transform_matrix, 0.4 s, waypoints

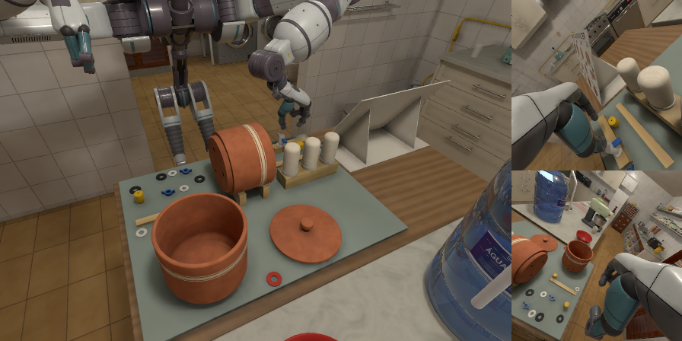R 535 -334 400, 1 0 -100, 100 0 1, 29, tips 24 24 133, 25 92 135, 9 54 93. L 580 237 137, -15 1 -99, -13 -99 1, 23, tips 21 -28 153, 22 -88 154, 9 -55 93. Base. Camera 1314 -276 656, -68 35 -64, 44 90 2
right matrix: 0.002 1.000 0.007 0.535 1.000 -0.002 -0.005 -0.334 -0.005 0.007 -1.000 0.400; gripper: 0.029; thumb: 0.024 0.024 0.133; index: 0.025 0.092 0.135; middle: 0.009 0.054 0.093
left matrix: 0.980 -0.125 -0.155 0.580 -0.125 -0.992 0.014 0.237 -0.155 0.006 -0.988 0.137; gripper: 0.023; thumb: 0.021 -0.028 0.153; index: 0.022 -0.088 0.154; middle: 0.009 -0.055 0.093
base: 0.000 0.000 0.000

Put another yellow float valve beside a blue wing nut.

right matrix: 0.002 1.000 0.006 0.535 1.000 -0.002 -0.005 -0.335 -0.005 0.006 -1.000 0.400; index: 0.025 0.091 0.135; middle: 0.008 0.054 0.093
left matrix: 0.984 -0.003 -0.176 0.592 -0.002 -1.000 0.004 0.276 -0.176 -0.004 -0.984 0.096; thumb: 0.022 -0.027 0.153; index: 0.022 -0.089 0.154
